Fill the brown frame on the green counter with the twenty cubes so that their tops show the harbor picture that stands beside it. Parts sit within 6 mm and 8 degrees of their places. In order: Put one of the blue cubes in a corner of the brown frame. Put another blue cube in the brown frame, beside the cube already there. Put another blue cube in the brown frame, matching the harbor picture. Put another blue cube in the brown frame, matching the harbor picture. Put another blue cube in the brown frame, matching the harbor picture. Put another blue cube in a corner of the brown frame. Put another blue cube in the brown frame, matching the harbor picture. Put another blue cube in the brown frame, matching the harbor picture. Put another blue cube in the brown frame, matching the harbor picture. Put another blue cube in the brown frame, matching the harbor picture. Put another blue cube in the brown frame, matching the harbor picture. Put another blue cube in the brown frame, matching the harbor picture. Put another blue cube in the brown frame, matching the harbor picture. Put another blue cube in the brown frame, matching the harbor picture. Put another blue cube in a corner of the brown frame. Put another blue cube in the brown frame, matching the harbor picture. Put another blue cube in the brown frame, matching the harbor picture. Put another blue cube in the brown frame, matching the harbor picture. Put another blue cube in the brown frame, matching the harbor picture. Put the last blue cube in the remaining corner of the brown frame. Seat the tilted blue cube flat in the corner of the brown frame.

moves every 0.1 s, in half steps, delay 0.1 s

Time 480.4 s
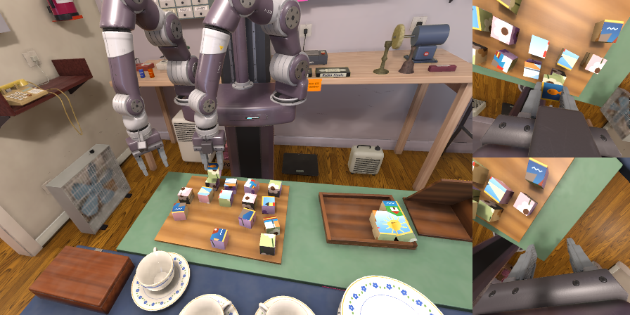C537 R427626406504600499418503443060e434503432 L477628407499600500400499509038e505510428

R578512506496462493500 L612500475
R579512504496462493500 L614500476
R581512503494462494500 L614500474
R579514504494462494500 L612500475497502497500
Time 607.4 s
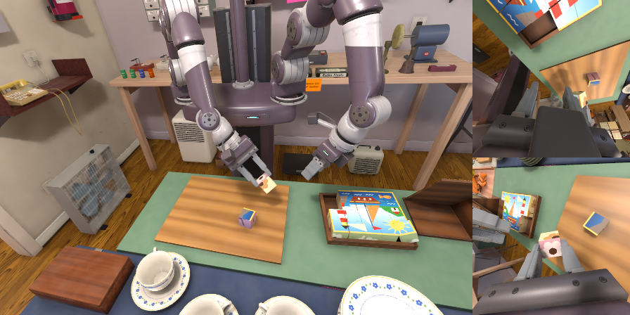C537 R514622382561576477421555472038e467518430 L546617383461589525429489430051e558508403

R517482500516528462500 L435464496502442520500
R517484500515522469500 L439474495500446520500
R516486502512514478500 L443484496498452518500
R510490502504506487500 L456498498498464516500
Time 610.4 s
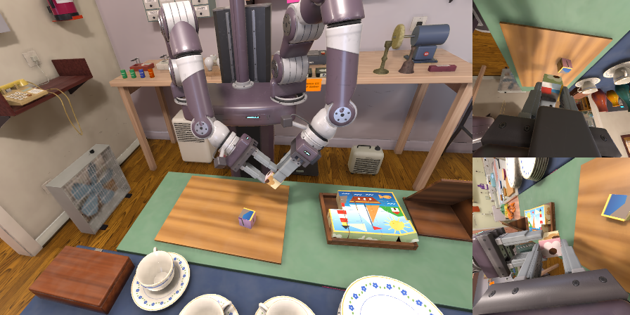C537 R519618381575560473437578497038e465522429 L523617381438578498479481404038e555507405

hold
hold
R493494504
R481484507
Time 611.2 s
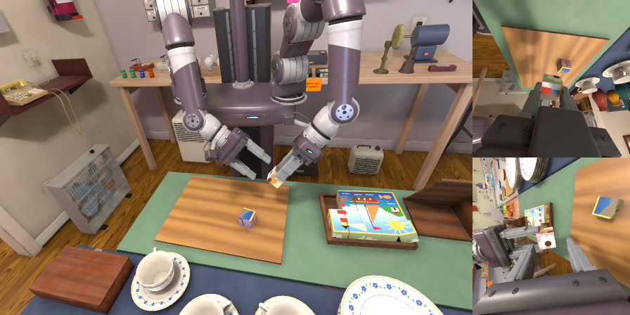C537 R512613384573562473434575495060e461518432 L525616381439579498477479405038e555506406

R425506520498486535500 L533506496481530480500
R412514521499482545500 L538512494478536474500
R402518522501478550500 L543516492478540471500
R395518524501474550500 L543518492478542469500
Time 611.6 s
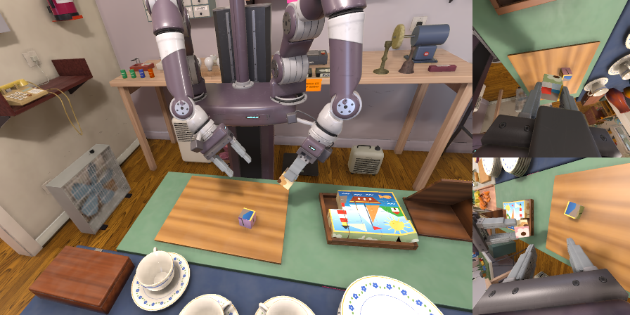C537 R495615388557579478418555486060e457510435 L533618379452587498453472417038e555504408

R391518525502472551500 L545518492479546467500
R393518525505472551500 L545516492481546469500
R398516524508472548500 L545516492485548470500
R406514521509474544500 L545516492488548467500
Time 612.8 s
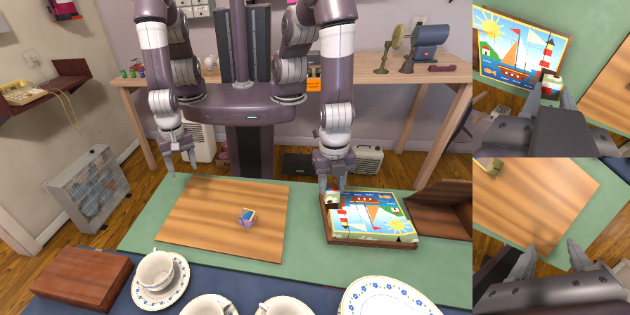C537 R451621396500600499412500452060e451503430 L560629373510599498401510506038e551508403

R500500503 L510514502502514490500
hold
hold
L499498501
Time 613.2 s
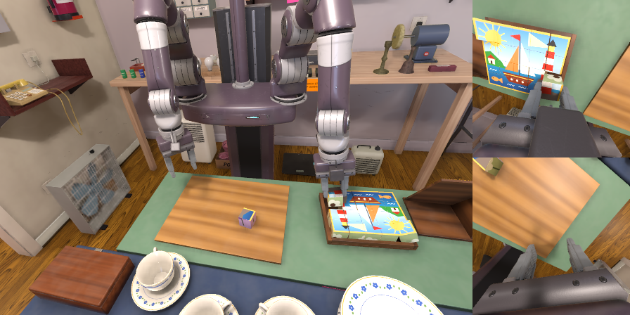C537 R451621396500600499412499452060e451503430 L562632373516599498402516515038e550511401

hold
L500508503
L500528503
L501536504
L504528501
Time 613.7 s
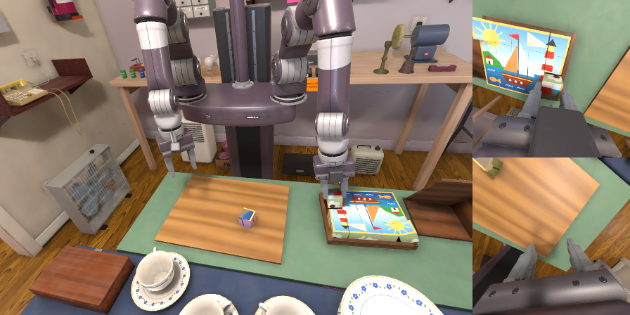C537 R451621396500600499412499452060e451503430 L562634373516599498402516515038e550513399

L506518500
L503512500
L501512501
L499514499
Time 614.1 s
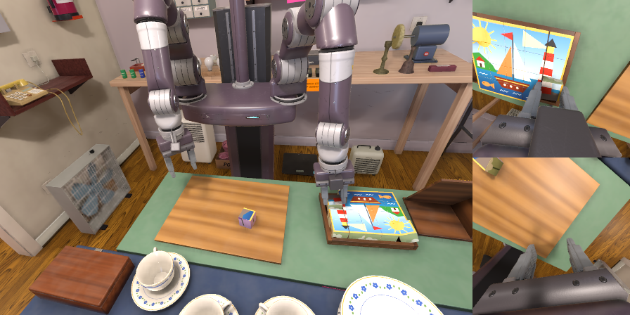C537 R451621396500600499412499452060e451503430 L563640373516599498402516515038e551517396

L499512499
L499506499
L499502501
hold
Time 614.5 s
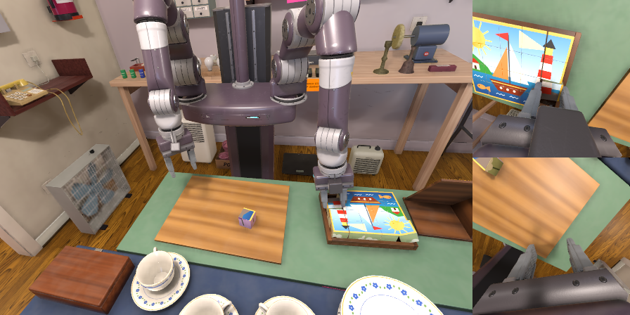C537 R451621396500600499412499452060e451503430 L563642373516599498402516515038e551520395

hold
hold
L499498501500500500522
hold
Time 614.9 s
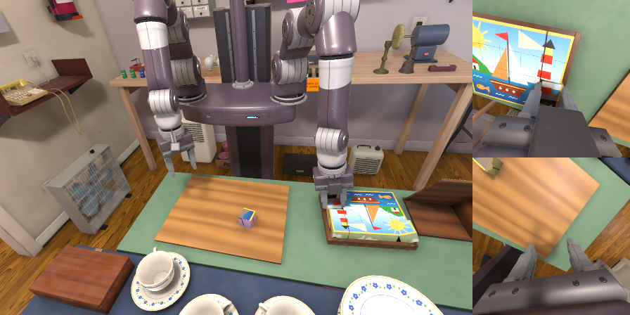C537 R451621396500600499412499452060e451503430 L563643373516599498402516515038e551520395

hold
hold
L499486501
L499466501
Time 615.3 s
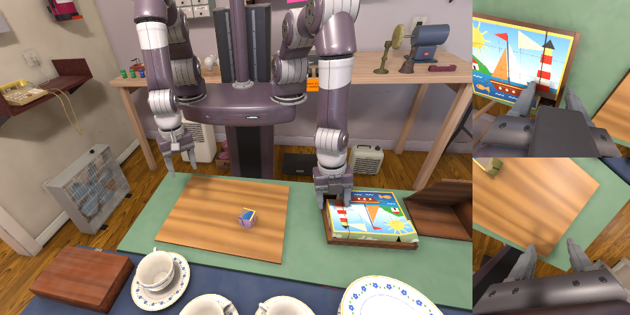C537 R451622396500600499412499452060e451503430 L563642372516599498402516515060e551520395

L492458500500506500500
L477464500501520499500
L463478499504534499500
L451488498507544499500
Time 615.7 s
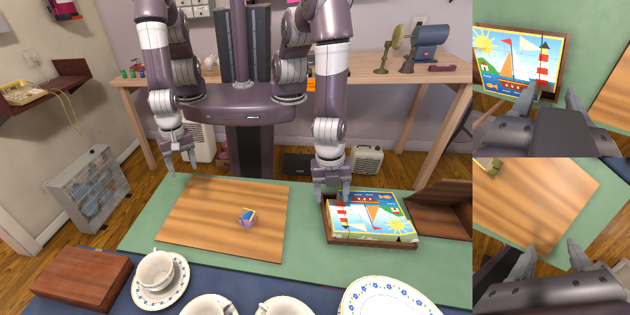C537 R452621396500600499412499452060e451503430 L560635372516599497404516524060e549514398

L436494497507552499500
L429496496507556499500
L426498499507558499500
L426500499508560500500
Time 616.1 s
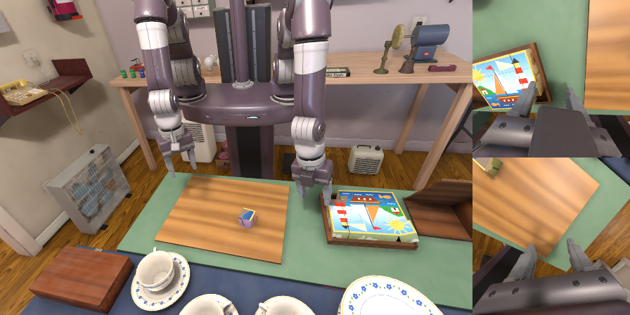C537 R451622396500600499412499452060e451503430 L547634371516599496421515559060e540513398

L428500497508562500500
L428500497509560497500
L425500497507560499489
L425498497507560499500
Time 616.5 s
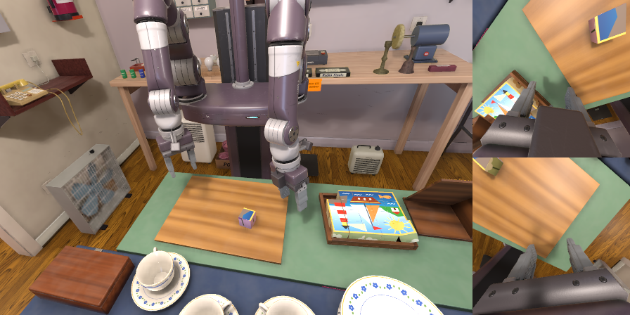C537 R451621396500600499412499452060e451503430 L531634370516599495454512588060e530513398

L427498496507562499500
L427498496507560499500
L428500497509560497500
L429498496509558497500
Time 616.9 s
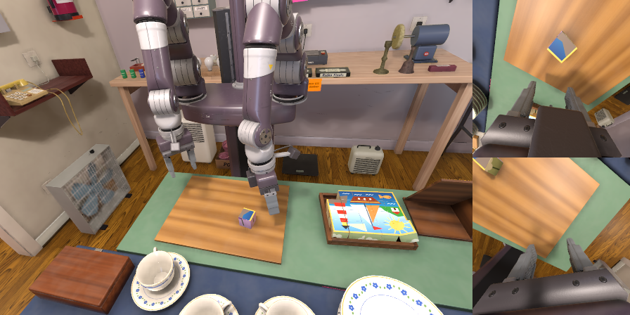C537 R451621396500600499412499452060e451503430 L516634369515599494497507600052e520515400

L434502497507554499500
L441504499504550499500
L455510499504540499500
L472518500504528499500
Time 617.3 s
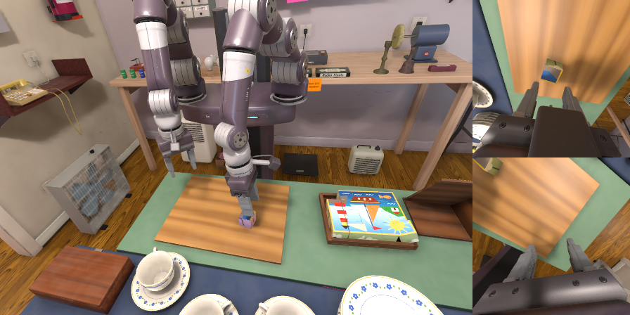C537 R451622396500600499412499452060e451503430 L502635368515599493535501593049e511517401

L486518500503516500500
hold
L499500501499502501500
hold
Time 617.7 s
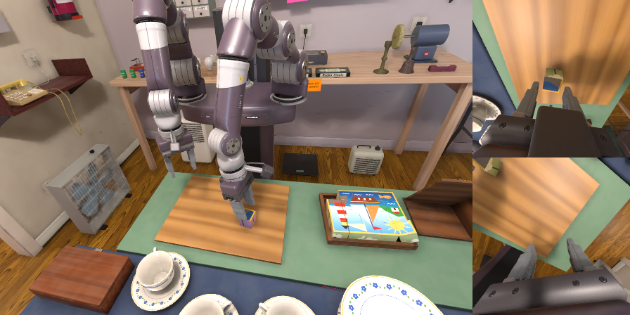C537 R451622396500600499412500452060e451503430 L499638367515599493545499589049e508521400

hold
L500500503
L497504503
L497508503
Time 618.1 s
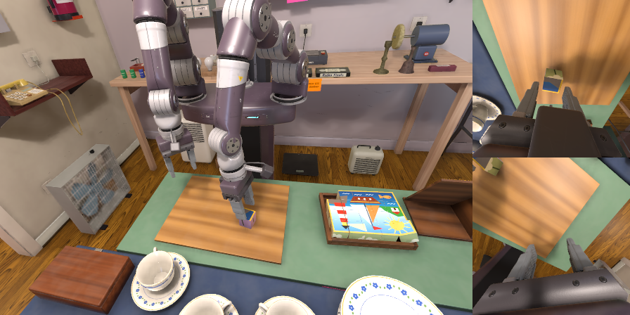C537 R451622396500600499412499452060e451503430 L499638368515599493545500589049e508521400

L500512503
L504520501
L506524500
L504516499
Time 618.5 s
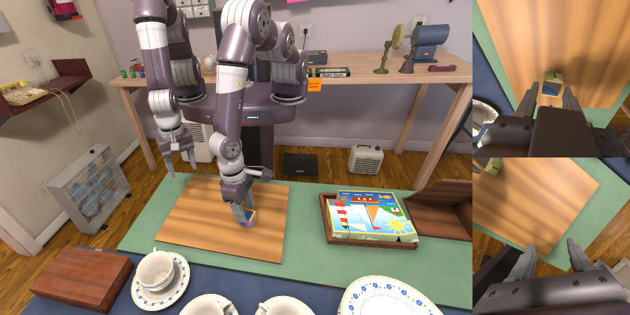C537 R451622396500600499412499452060e451503430 L499643368515599493545500589049e507524399

hold
hold
L500498503500500500460
L500498503500500500460
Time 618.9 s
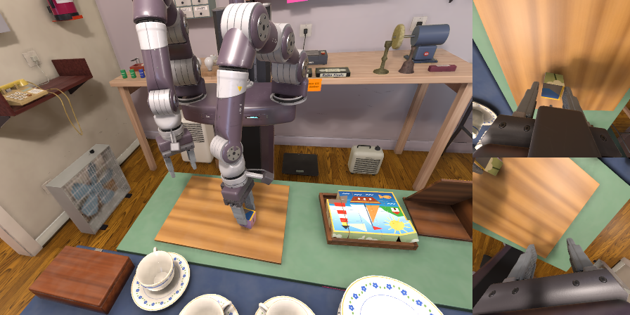C537 R451622396500600499412499452060e451503430 L499643368515599493545500589049e507525398

L501498501500500500462
L501498501
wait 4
L501498501
hold
hold
L501478501
L503456503
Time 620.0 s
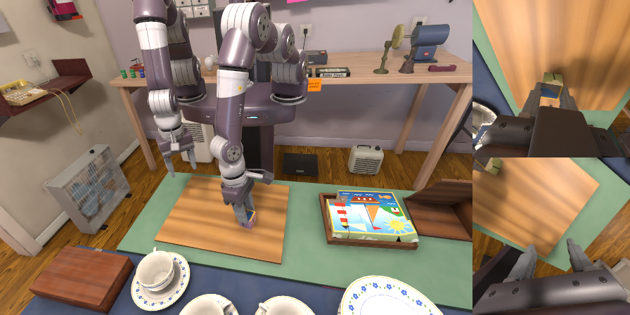C537 R451622396500600499412499452060e451503430 L499643368515599493545500589038e507525398

L507442504499494501500
L513442504500488503500
L524454507501478507500
L537470509503466511500
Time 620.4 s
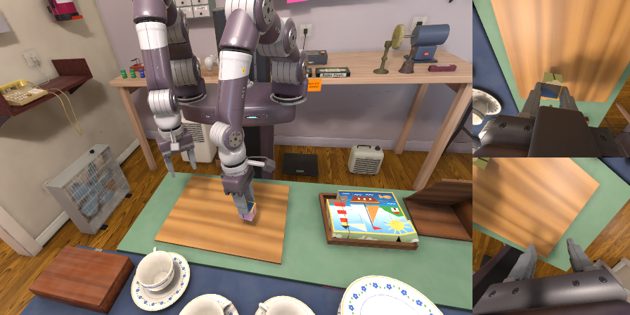C537 R451621396500600499412500452060e451503430 L501633368514599493541501591038e511516402

L549482514503454514500
L559488515503448514500
L563494517503444514500
L568496518504442513500
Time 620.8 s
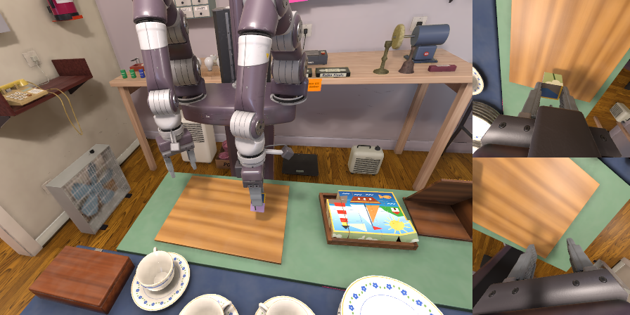C537 R451622396500600499412500452060e451503430 L510628370506600497512502599038e520511403

L570498518504440507500
L572498517501442501500
L572500517500440500500
L572500517500440500500
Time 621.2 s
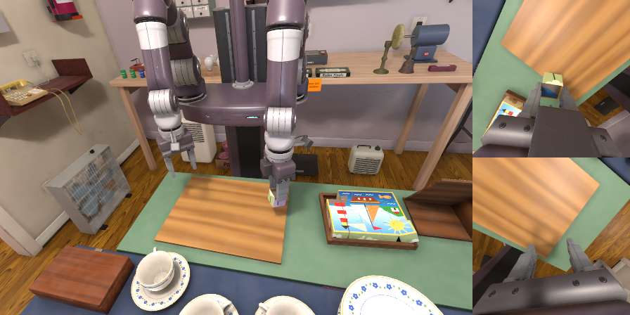C537 R451622396500600499412500452060e451503430 L525628374500600500469500595038e531508403

L573498515501438499500
L572498517501440496500
L572498517503442492500
L572498520506444486500
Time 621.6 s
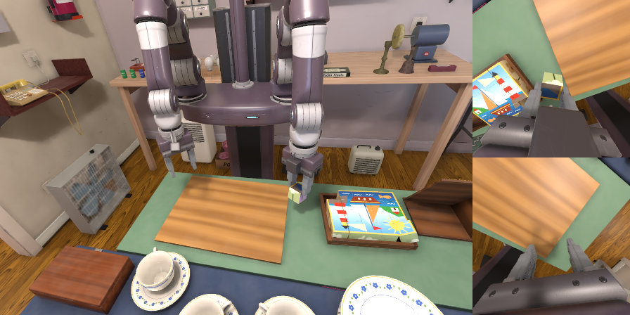C537 R451621396500600499412500452060e451503430 L542628377500600501427500568038e543506403

L572498520509444480500
L569500517510446479500
Re501500501 L563500517507450479500e520508483
L554502512506460480500
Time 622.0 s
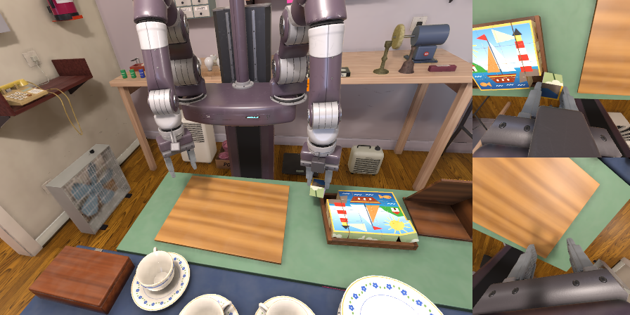C537 R451621396500600499412499452060e451503430 L555628381509599508408505538038e547507403

L538510511503470483500
L524516507502480487500
L511510503
hold
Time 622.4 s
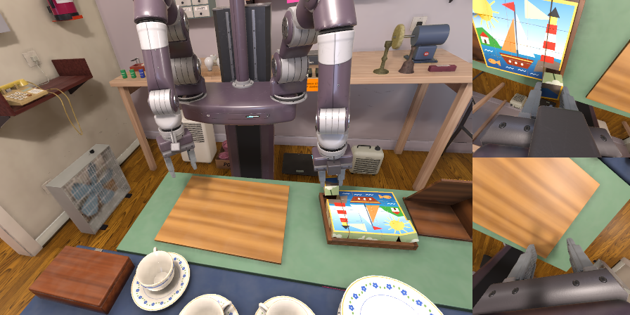C537 R451622396500600499412499452060e451503431 L563631383517597514402515515038e550510399

L500500503
hold
L500502503
L499516501
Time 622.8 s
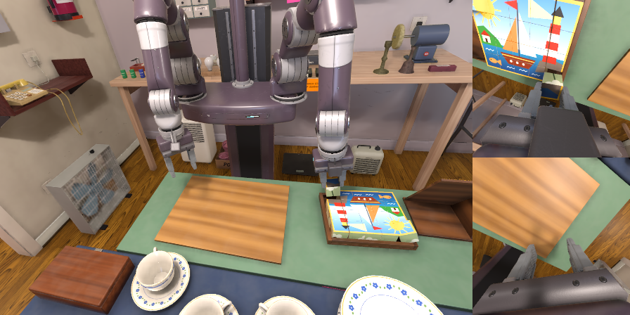C537 R451621396500600499412499452060e451503431 L564631383518597514402516515038e550510399

L499532501
L501532499
L506524494
L506516497
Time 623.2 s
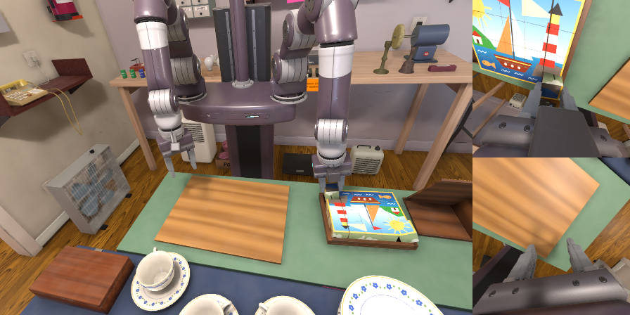C537 R451622396500600499412499452060e451503431 L564637382518597514402516515038e551516395

L501514501
L500512500
L500512500
L499508501
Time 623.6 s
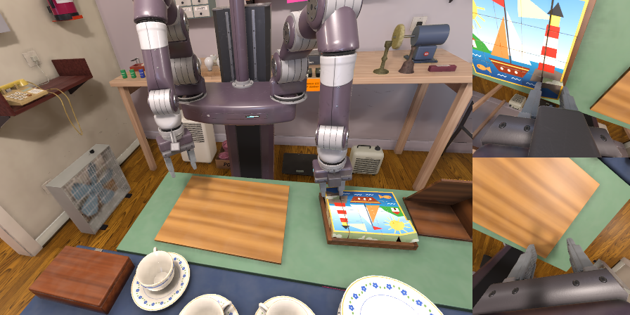C537 R451621396500600499412499452060e451503431 L564641382518597514402516515038e551519393

L499504501
hold
hold
L500498503
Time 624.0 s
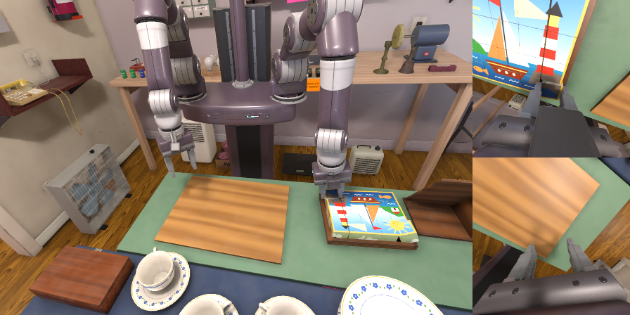C537 R451621396500600499412499452060e451503431 L564642382518597514402516515038e551519393

hold
L500498503500498500522
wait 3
L499496501
L499482501
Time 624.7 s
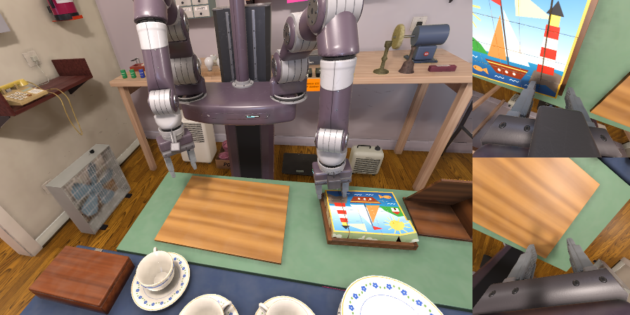C537 R451621396500600499412499452060e451503431 L564642382518597514402516514060e551519393

L499464501
L499444501
L500432503
L500428503
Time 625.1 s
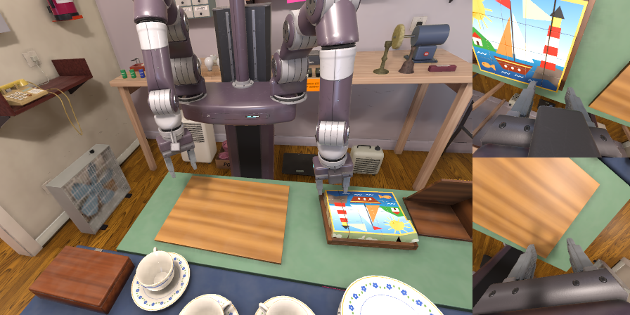C537 R451622396500600499412499452060e451503431 L564635382518597514402516514060e551514396

L501432501
L499440501
L499448501
L499458501
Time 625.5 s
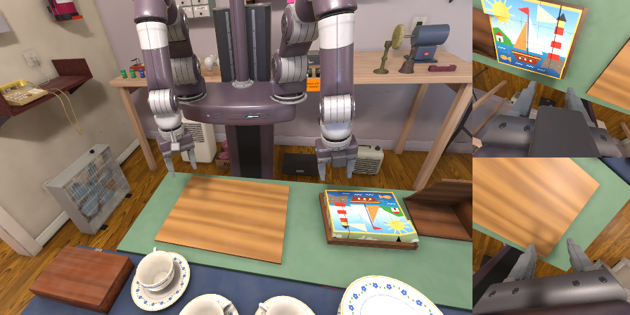C537 R451621396500600499412499452060e451503431 L564621382518597514402516514060e550504405

L500468503
L500480503
hold
hold
